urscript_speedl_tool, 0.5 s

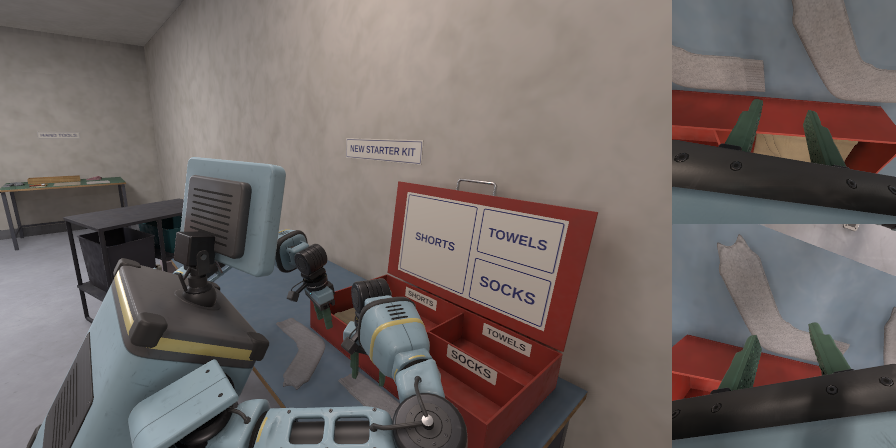R 83 547 669, 1 100 2, -92 0 38, 55. L -28 543 906, 18 98 11, -47 -1 88, 47. Base. Camera 1561, 0 26 97, 100 -1 0

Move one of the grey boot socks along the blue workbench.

speedl(in_tool([0.046, -0.094, 0.132, -0.01, 0.06, -0.22]), a=5) # right
rq_move(138) # right
speedl(in_tool([-0.065, -0.091, 0.148, -0.04, -0.15, -0.26]), a=5) # left
rq_move(161) # left
set_base([0.000, 0.000, 0.000])
